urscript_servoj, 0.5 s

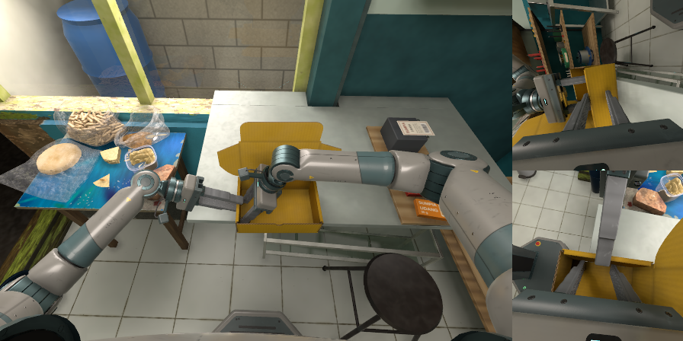R joints 60 24 -91 108 -117 62 172, 478 49 24, -1 41 -91, 100 3 0, 60. L joints 12 35 -29 104 -85 62 22, 481 76 59, 3 -91 -42, -1 42 -91, 39. Torso joints 837. Base. Head 2 53. Camera 127 4 704, 60 2 -80, 3 -100 0
servoj([1.0513, 0.4272, -1.5894, 1.8782, -2.0346, 1.0792, 2.9950]) # right
rq_move(135) # right
servoj([0.2145, 0.6141, -0.5124, 1.8187, -1.4889, 1.0871, 0.3771]) # left
rq_move(177) # left
set_torso([0.837])
set_base([0.000, 0.000, 0.0000])
set_head([0.0332, 0.9267])

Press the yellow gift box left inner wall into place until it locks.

servoj([1.0315, 0.4503, -1.5559, 1.8771, -2.0223, 1.0781, 2.9512]) # right
servoj([0.2362, 0.5916, -0.5392, 1.8322, -1.5364, 1.0787, 0.4272]) # left
rq_move(188) # left
set_base([0.000, 0.000, -0.0003])
set_head([0.0350, 0.9244])
